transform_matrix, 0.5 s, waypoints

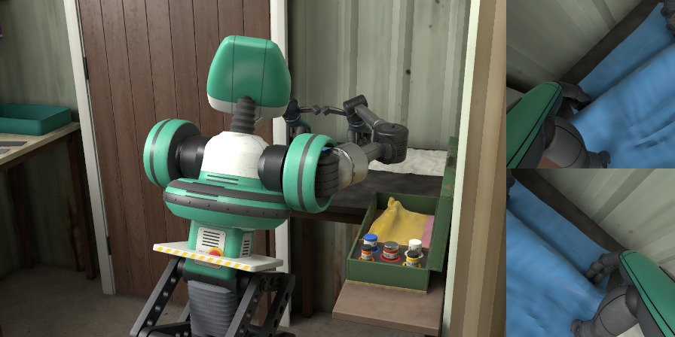R 758 -112 796, -4 -1 -100, 99 14 -4, 61, tips 15 9 124, 24 85 126, 6 85 125, -10 40 66, -21 39 60. L 741 76 797, -4 0 -100, -100 1 4, 61, tips 15 -9 124, 23 -85 125, 6 -84 125, -10 -40 66, -21 -39 59. Base. Camera -1193 -709 1487, 84 43 -34, 44 -90 -3
right matrix: -0.142 0.989 -0.036 0.758 0.990 0.142 -0.005 -0.112 0.000 -0.037 -0.999 0.796; gripper: 0.061; thumb: 0.015 0.009 0.124; index: 0.024 0.085 0.126; middle: 0.006 0.085 0.125; ring: -0.010 0.040 0.066; little: -0.021 0.039 0.060
left matrix: -0.010 -0.999 -0.035 0.741 -1.000 0.010 -0.003 0.076 0.003 0.035 -0.999 0.797; gripper: 0.061; thumb: 0.015 -0.009 0.124; index: 0.023 -0.085 0.125; middle: 0.006 -0.084 0.125; ring: -0.010 -0.040 0.066; little: -0.021 -0.039 0.059
base: 0.000 0.000 0.000

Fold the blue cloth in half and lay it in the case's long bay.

right matrix: -0.143 0.989 -0.043 0.749 0.990 0.143 -0.005 -0.113 0.001 -0.044 -0.999 0.795; gripper: 0.060; thumb: 0.015 0.009 0.125; index: 0.024 0.084 0.126; middle: 0.006 0.083 0.125
left matrix: -0.010 -0.999 -0.042 0.732 -1.000 0.010 -0.003 0.076 0.003 0.042 -0.999 0.794; gripper: 0.060; thumb: 0.015 -0.008 0.125; middle: 0.007 -0.082 0.125
